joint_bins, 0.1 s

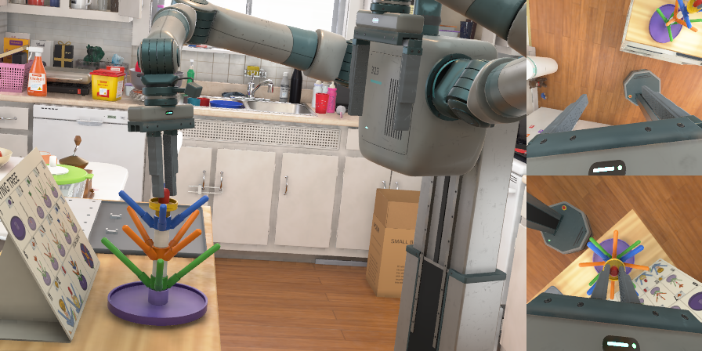R joints 102 12 -107 82 111 -72 -47, 639 27 1130, -6 14 -99, 93 36 -1, 20. L joints 123 70 -87 124 120 -111 60, 402 381 1343, 0 0 -100, 0 -100 0, 128. Torso joints 854. Camera 1136 1488 1519, -43 -88 -22, -90 42 9

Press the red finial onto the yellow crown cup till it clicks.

128 128 128 128 128 128 128 0 128 128 128 128 128 128 128 255 128
